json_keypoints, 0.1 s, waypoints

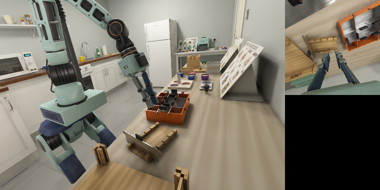R 472 56 146, 38 -2 -93, 7 100 1, 24. Base. Camera 715 -364 366, -52 77 -37, 85 51 -13
{"arm": {"points": [426.6, 58.0, 257.0, 470.5, 33.8, 145.7, 473.6, 77.7, 146.2]}, "base": [0.0, 0.0, 0.000]}

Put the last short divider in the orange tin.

{"arm": {"points": [428.2, -11.9, 255.5, 468.8, -41.0, 144.2, 476.2, 2.4, 144.2]}, "base": [0.2, -0.1, 0.000]}
